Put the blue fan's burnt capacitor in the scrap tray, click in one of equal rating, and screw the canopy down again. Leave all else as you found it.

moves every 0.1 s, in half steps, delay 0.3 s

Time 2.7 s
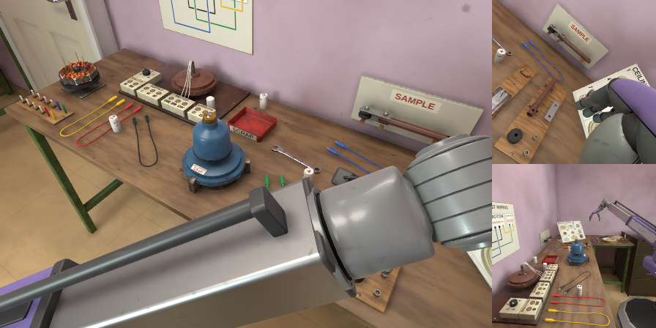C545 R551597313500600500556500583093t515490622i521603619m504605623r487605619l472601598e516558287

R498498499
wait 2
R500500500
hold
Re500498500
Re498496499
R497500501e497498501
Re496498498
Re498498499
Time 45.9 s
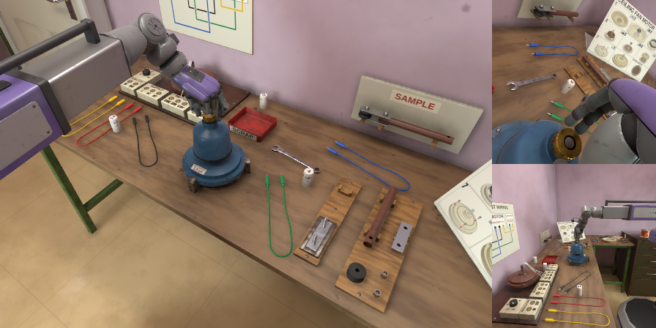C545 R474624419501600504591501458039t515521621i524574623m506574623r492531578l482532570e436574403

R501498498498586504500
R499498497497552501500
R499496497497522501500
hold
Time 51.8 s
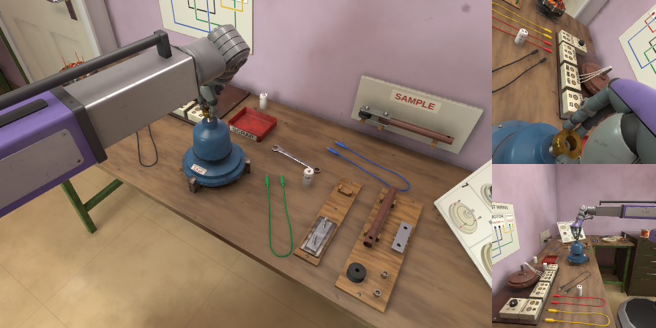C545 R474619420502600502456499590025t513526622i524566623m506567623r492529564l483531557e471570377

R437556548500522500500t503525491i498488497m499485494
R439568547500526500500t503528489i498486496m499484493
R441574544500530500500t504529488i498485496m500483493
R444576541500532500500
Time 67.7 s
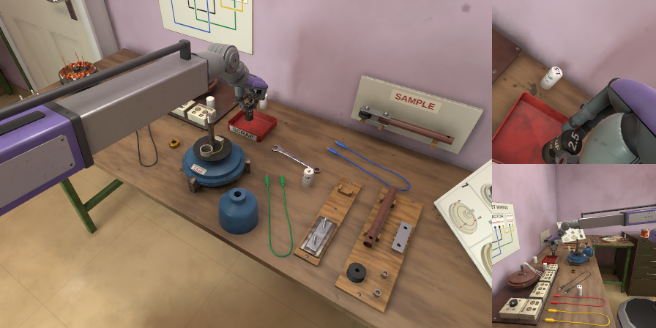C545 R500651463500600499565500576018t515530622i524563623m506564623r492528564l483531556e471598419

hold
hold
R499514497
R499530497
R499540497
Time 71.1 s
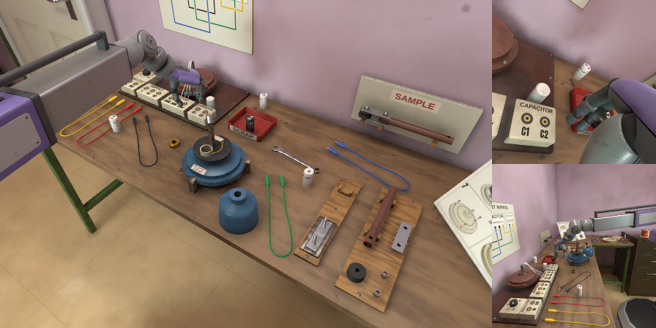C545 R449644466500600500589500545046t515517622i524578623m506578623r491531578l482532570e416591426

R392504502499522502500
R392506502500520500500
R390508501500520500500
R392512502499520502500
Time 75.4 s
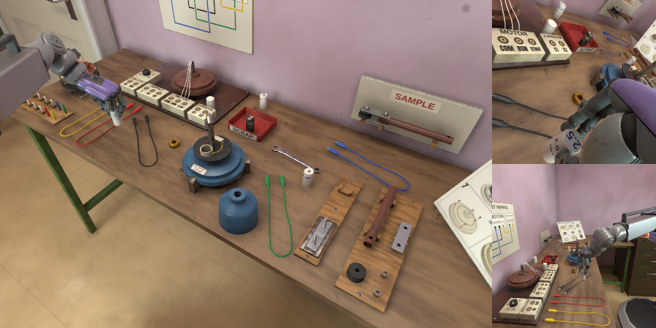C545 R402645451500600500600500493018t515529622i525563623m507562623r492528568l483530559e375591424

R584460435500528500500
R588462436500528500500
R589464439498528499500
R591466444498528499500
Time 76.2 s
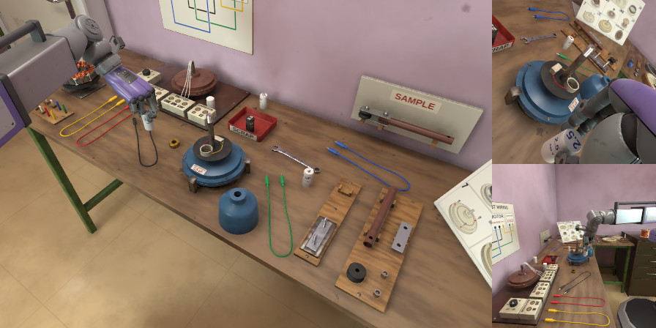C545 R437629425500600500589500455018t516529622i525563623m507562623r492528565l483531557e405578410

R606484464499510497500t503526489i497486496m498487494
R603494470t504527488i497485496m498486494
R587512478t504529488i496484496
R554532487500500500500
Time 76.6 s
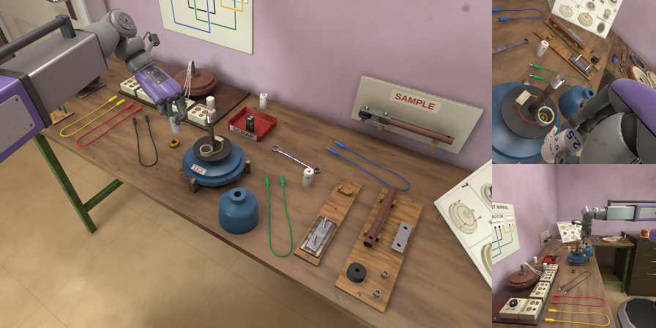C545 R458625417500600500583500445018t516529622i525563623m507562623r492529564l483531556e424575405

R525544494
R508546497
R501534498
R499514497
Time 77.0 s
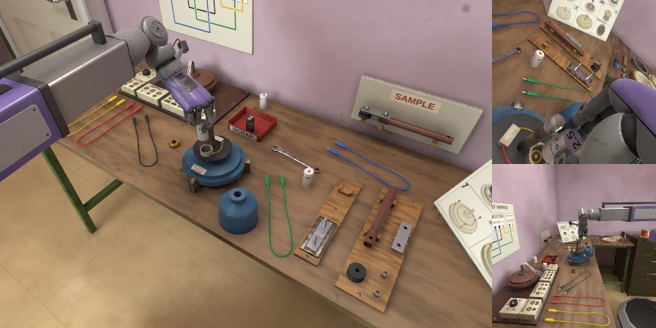C545 R471630414500600500583500444018t516529622i523563623m506562623r492529564l483531556e435579403

R499502497
Rt502529487
hold
hold
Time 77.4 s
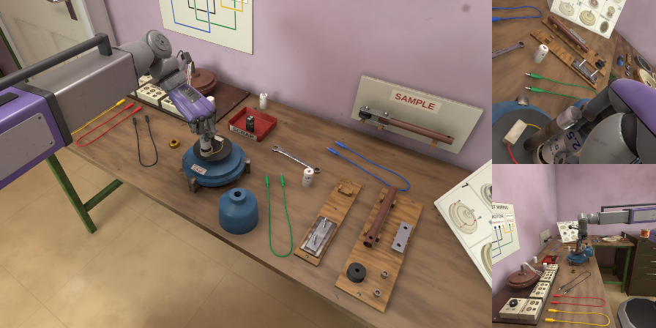C545 R471635414500600500583500444018t516529622i523563623m506561622r492529564l483531556e435583403

R499502497502500496500
R500504496502500495500
R500508496
R499508497
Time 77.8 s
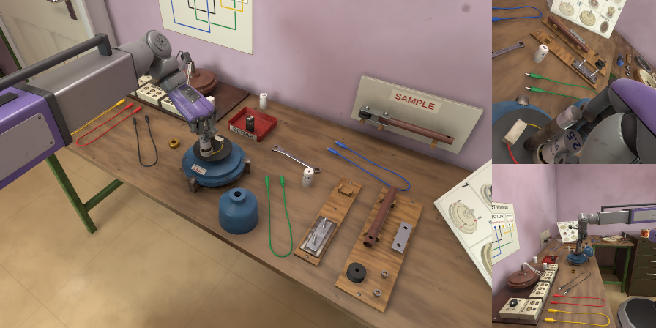C545 R471636414502600500583499445018t516529622i523563623m506561622r492529564l483531556e435584403

R501510498
R501512498
R501514498
R499516497
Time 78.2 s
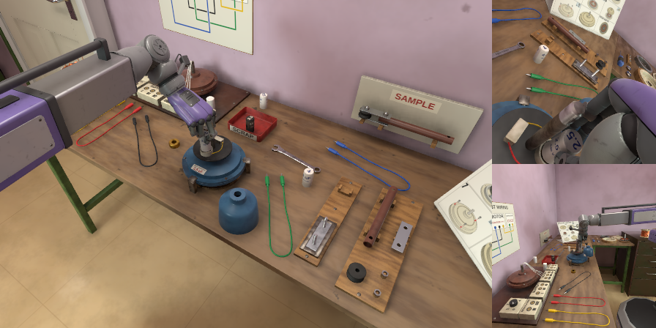C545 R471638414502600501583498445018t516529622i523563623m506561622r492529564l483531556e434586403

R501520498
R501520498
R501522498t501529488
R500524500t503529488m500486494
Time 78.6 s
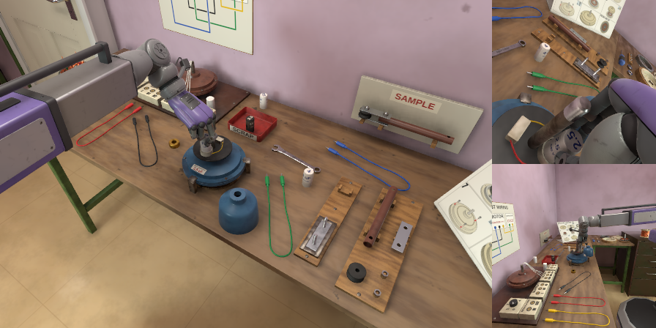C545 R471639413503600501583498444018t516529622i523563623m506561622r492529564l483531556e434588403

R500524500
R500518500
R500516500
R500510500
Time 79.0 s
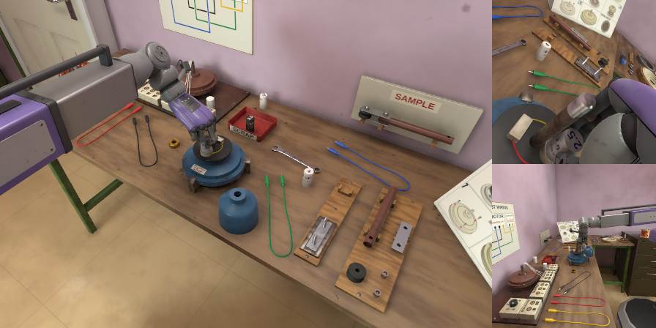C545 R471641413503600501583498444018t516529621i523562623m506561622r492529564l483531556e434589403

R500504500
R500498500
R500494500
R500492500
hold
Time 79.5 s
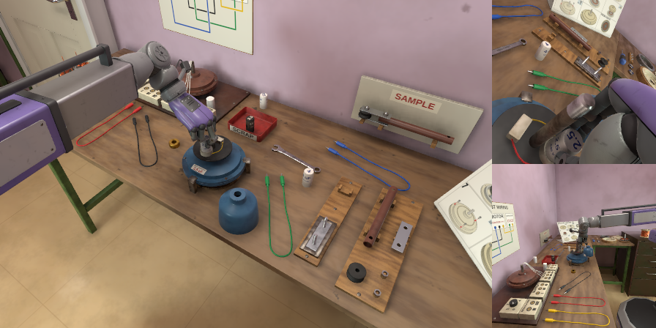C545 R471640413503600501583498444018t516529622i523562623m506562623r492529564l483531556e434588403

hold
R499494497500498500500t501516495i499492498m499493497
R499496497500496500500t500500499i500501500m500501500r500500499
R499496497500494500500t500499500r500500499
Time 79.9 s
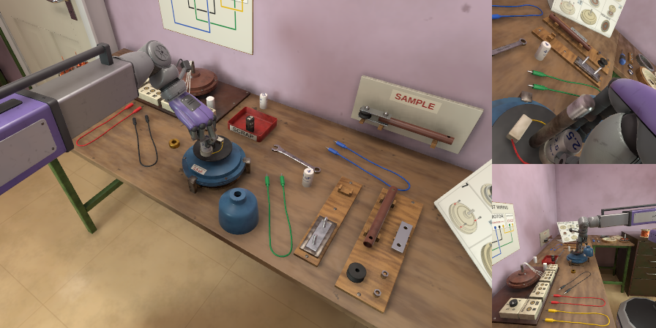C545 R471640413502600501583498444019t516528622i523562623m506561623r492529564l483531556e434588403

R499496497502494501500r499500500
R501496498502494501500t500499500i499500500m500501500r499500500
R501498498500494500500i500501500r500500499
Rt500496500i500505500m500505500r500500501l500500501
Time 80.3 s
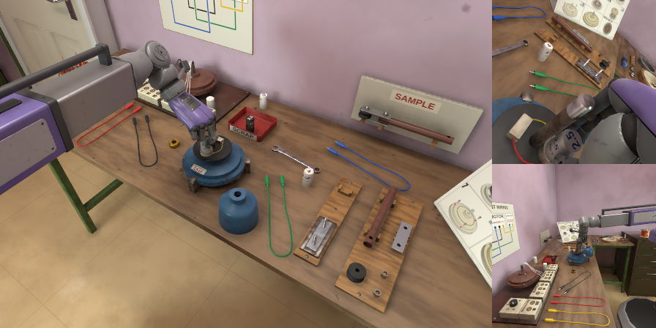C545 R471640413502600501585499447023t516526622i524565623m506563623r492529565l483531556e434588402

R499494497500496500500t499493500i500510499m500510499r500500503l499500505
R501470498t499491500i500511499m500513499r499501509l500499507
R502446496500498500500t499490500i500511500m500512500l500501509
R507434485500494500500t500492500i500509500m500510500r499501506l500501505
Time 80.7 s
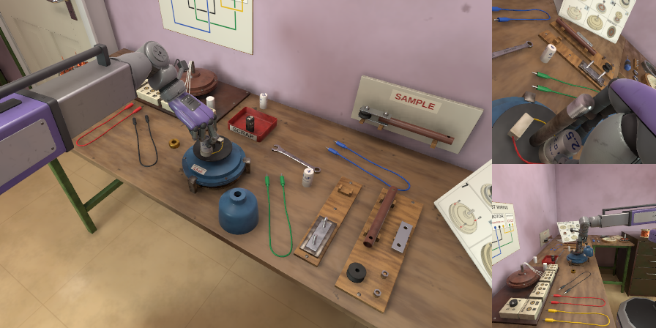C545 R471640414502600501587499450030t516523622i523569623m506568623r492529566l483530558e433588401

R517440468500486500500t500495500r500502504l500501503
R536470439500472500500t500498500m500503500r500501503l500501502
R552504414500456500500r500501503l500501502
R558526401499442502500l500501505
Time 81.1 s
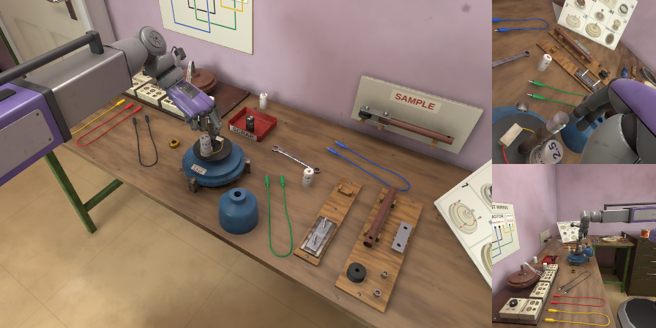C545 R472628411502600501589499455053t515513622i523581623m506582623r491530575l482531565e434578397

R558536401499436502500
R556544405500438500500
R553550412498444499500
R541552428498456499500
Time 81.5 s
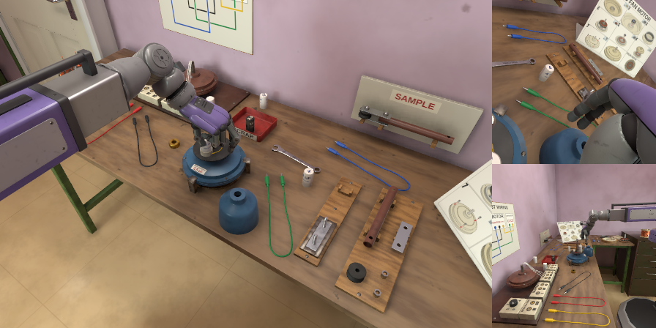C545 R483632393500600501600500491054t515513622i523582623m506582623r491531578l482532569e441580370

R529546450500472500500
R516528474501486498500
hold
R501500498
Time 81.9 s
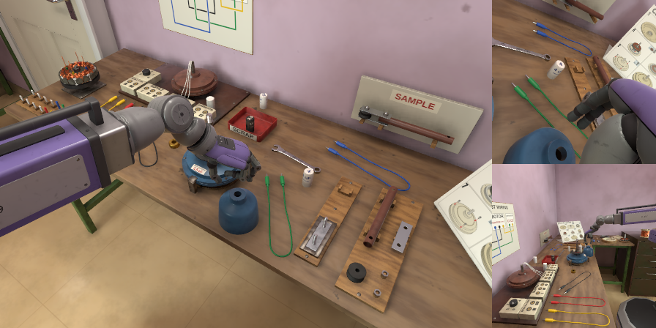C545 R492642378500600500597500523054t515513622i523582623m506582623r491531578l482532570e448588350

hold
hold
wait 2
R498500499
hold
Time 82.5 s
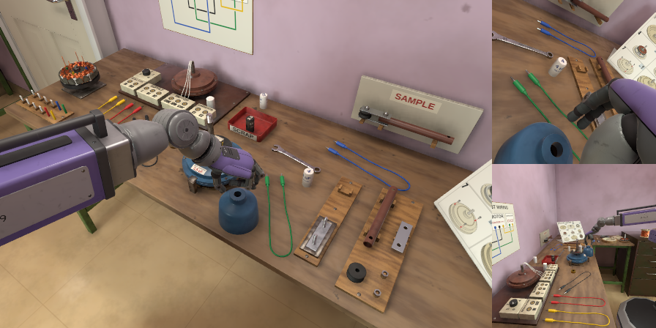C545 R493644377501600500597499525054t515513622i523582623m506582623r491531578l482532570e448590349

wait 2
R500516500t500503500i501497500m500497500
R498534499t500504500i500497500m500498500
R498540499t501514498i500492500m500493499r500499496l500500498
R500532500t500501500i500499500m500499500r500500499l500501501
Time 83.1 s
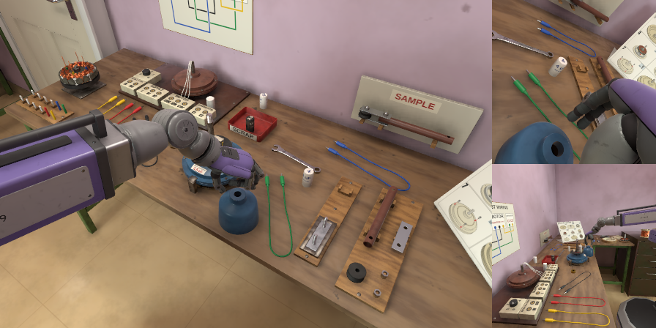C545 R492644377501600500597499525054t515513622i523582623m506582623r491531578l482532570e448591349

R501518498t500504500i500496500m500497500l500501500
R501506498t499494501i500503500m500502501l500501502
hold
hold
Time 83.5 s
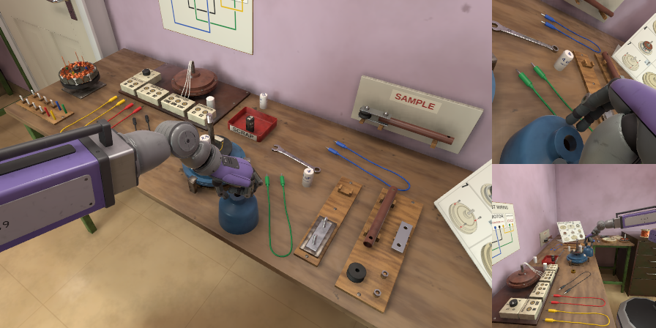C545 R492651377500600500597500525042t516521621i524577623m506578622r491531577l482532569e448596349

Rt500502500i500498500m500498500
Rt500506500i500494500m500494500
Rt500510500i500490500m500491500
Rt500504500i500495500m500494500
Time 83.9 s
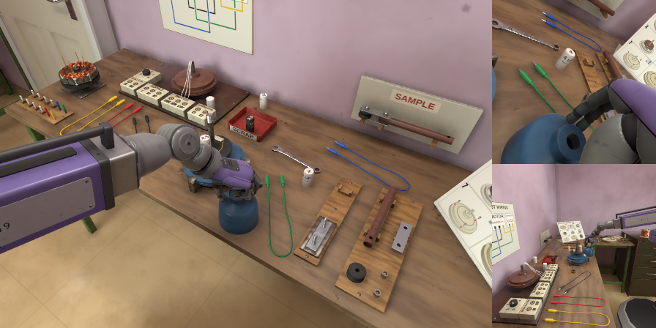C545 R492652377501600500597500525048t515516622i523579623m506579623r491531578l482533570e448596349

Rt500503500i500496500m500494500
Rt500503499i500499500m500497499
Rt501513496i499495499m500493497r500499497l501499498
Rt502521493i499491498m500490496r500499496l501499496
R501494498t502522493i499490498m500488496l502499496
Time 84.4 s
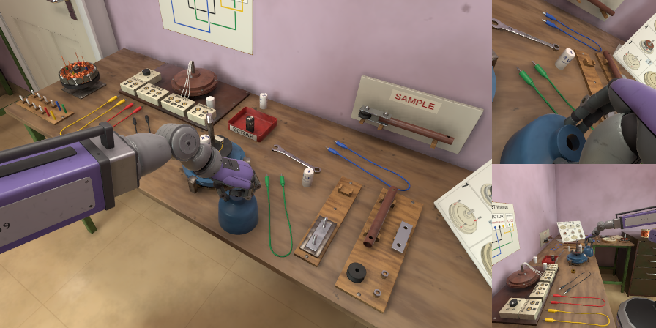C545 R492652377501600500597500525035t515522622i524571623m506572624r491531578l482533570e448596349

R500476500t502522493i499489498m500487496r500499496l502500496
R500452500r500499496l502500496
R497424503t501518495i499491499m499489497r500499496l501499496
R494404508t501515496i499493499m499491497r500499496l500499496
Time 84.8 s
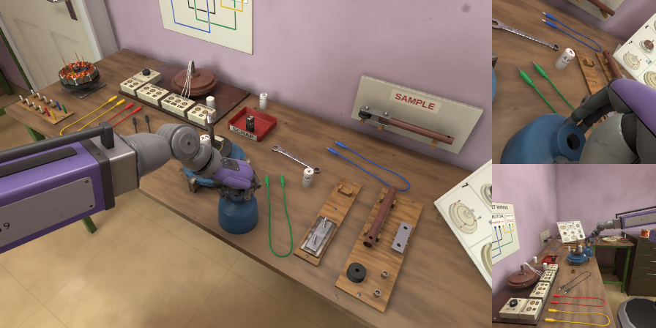C545 R492651377500600500597500525032t515524621i524570623m507572623r492531575l483531566e448595349

R492394518t501517495i499492499m499490497r500499496l500499496
R488390527t501520494i499491498m500489496r500499496
R484394536t501522493i499490498m500488496r500499496l501500497
R480400546r500500496
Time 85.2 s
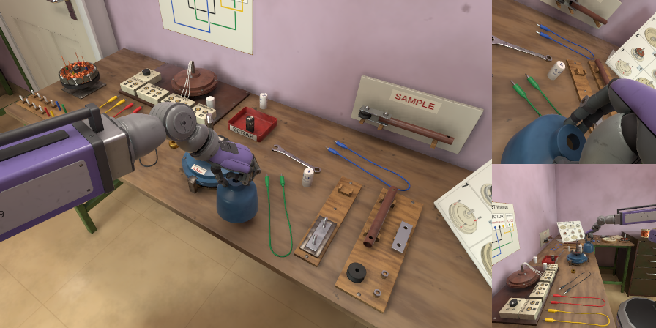C545 R492635379501600500597499525032t515523622i524570623m506572623r492529571l483531561e447580351

R475406557r500500496
R471412564
R469422574
R466434581
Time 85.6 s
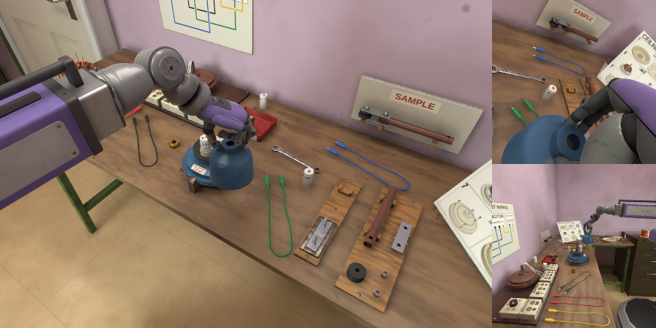C545 R488614387501600500597499525032t515524622i524570623m506571623r492528567l484530557e445564359

R460448589
R459468591
R463508582
R471546564
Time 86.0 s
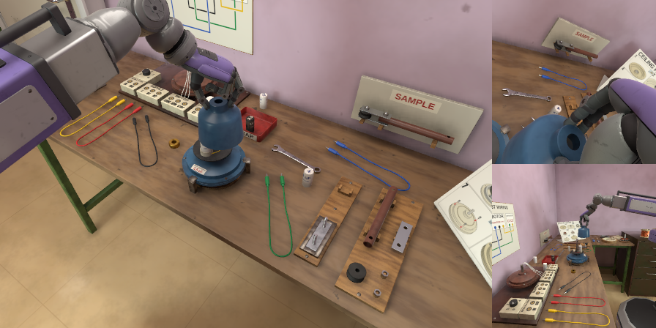C545 R481598403501600500597499525032t515524622i524570623m506571623r492528566l484530557e440552375

R484574535
R496582509
R499576497
R500562496
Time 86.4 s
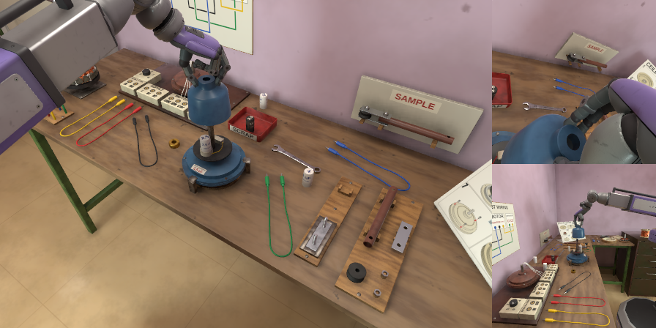C545 R474602419501600499597499525032t515524622i524570623m506571623r492528566l484530557e436558387

R502536496
hold
hold
R499496497
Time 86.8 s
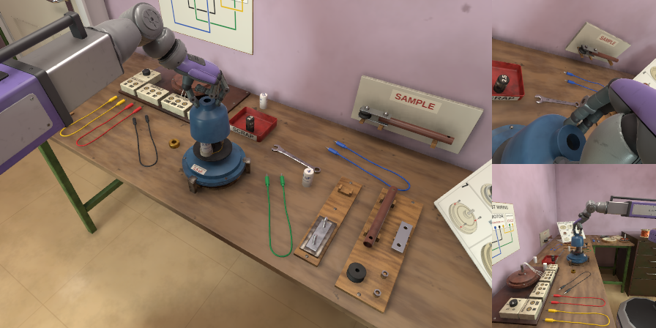C545 R474617419501600500597500525032t515524622i524570623m506571623r492528566l484530557e436569387

hold
hold
hold
R502496496
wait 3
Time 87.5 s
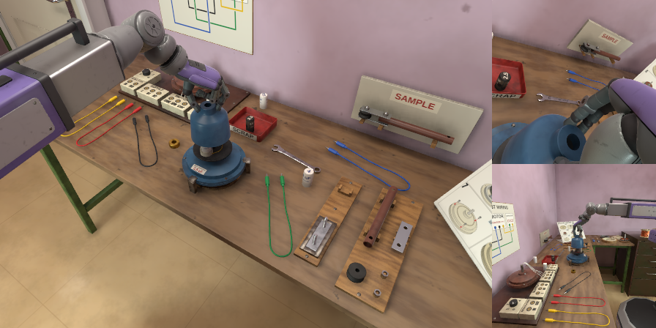C545 R474618419501600500597500525032t515524622i524570623m506571623r492528566l484530557e436569387

R498508499
R498518499
R501526498
R501528498
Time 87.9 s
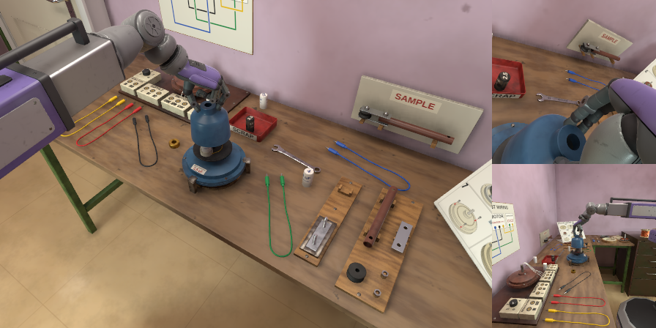C545 R474618419501600500597500525032t515524622i524570623m506571623r492528566l484530557e436569387

R501528498
R499526497
R499526497
R501524498
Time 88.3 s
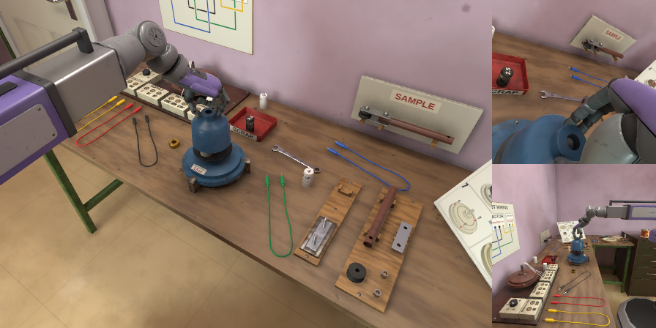C545 R474624419501600500597500525032t515524622i524570623m506571623r492528566l484530557e436574387

R501514498
hold
hold
hold
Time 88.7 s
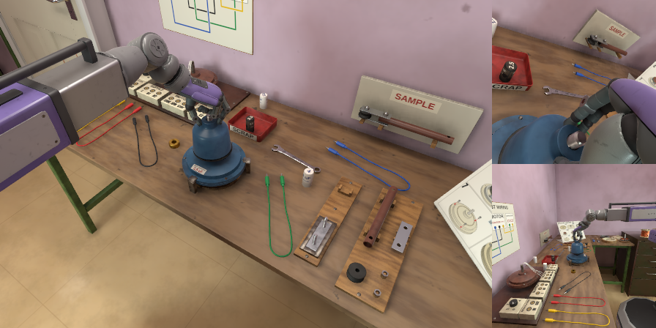C545 R474629419501600500597500525032t515524622i524570623m506571623r492528566l484530557e436578387

R501498498500498500500t501511497i499495499m500494498
R501498498500496500500t500499500i500499500m500499500r500500499
R501498498500494500500i500501500m500501500r500499500
R501498498500494500500r499500500
R501500498500494500500t500500499i500501500m500501500r500500499
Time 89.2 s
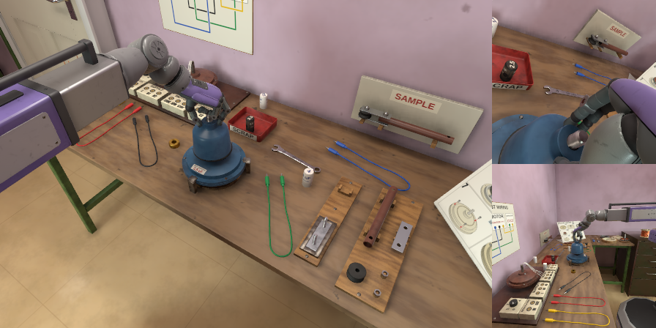C545 R474629419501600500597499526033t515523622i524570623m506572623r492528566l484530557e436579387

R500496496t500499500i500501500m500501500r500500499
R500474496502498501500t500496500i500505500m500505500r500501500l500500501
R498454499500498500500t500493500i500508500m500507500r500502505l499500505
R492454512500492500500t500495500r500501506
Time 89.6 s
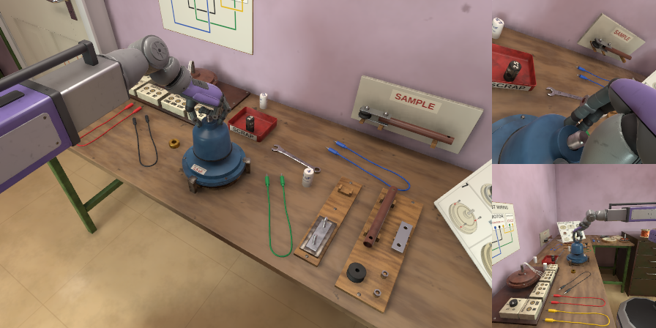C545 R474629419501600500595499530037t515521621i524572623m506573623r492528566l484530557e436578386

R483470528500486500500r500500506l499501510
R469506545500472500500r499502507
R457542557500458500500i500501500r499502506l500502507
R450562558502448501500l500501505
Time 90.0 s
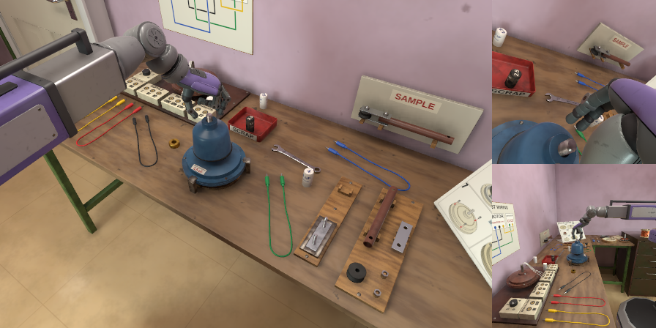C545 R473622422501600500594500535049t515515622i524579623m506580623r492529572l483530562e435572387

R446568552501442503500l500501502
R444570547501438503500l500501502
R443572544502434501500
R442574537502434501500
